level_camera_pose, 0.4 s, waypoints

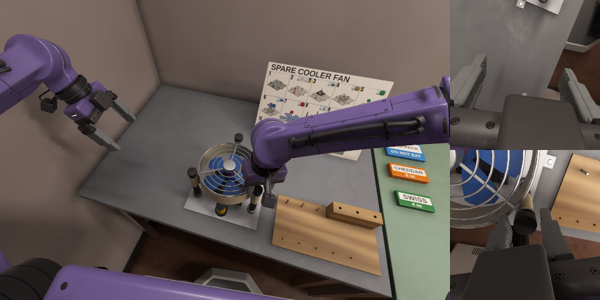R 90 513 241, 0 100 0, 99 0 13, 38. L -274 406 357, 37 93 -4, -12 0 -99, 94. Base. Head 8 54. Camera 680, 0 81 59, 100 0 0
R523628310500600500599500513038 L431602339537593496488500401094 B500500500 E500500

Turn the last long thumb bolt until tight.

R523628310500600500537500593038 B500500501 E499500
